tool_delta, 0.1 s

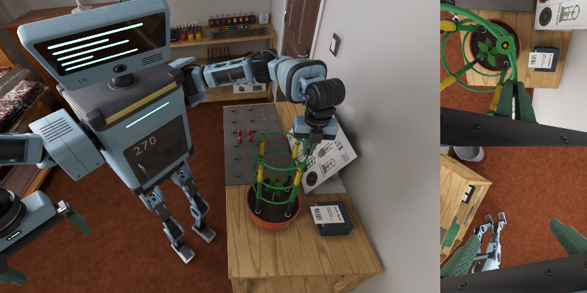R -348 414 153, 2 100 -2, -70 0 -72, 110. L 230 546 485, -1 100 0, 98 1 -18, 6. Base. Camera 973, -6 72 69, 100 9 0

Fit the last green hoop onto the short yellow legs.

R500500500 L500500505500500500494 B500500500
